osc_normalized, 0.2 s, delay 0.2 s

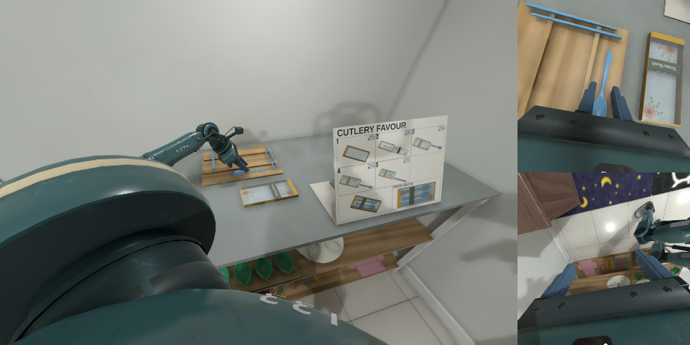R 286 -481 166, 8 15 -98, -87 49 1, 107. L 449 501 43, 50 -30 -81, -52 -85 -1, 27. Base. Head 45 40. Camera 89 60 485, 54 54 -64, 71 -71 0

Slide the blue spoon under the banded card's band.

[0.000, 0.000, 0.000, 0.000, 0.000, 0.000, -0.95, -0.004, 0.002, -0.031, 0.000, 0.000, 0.000, 0.50, 0.000, 0.000, 0.000, 0.000, 0.000]
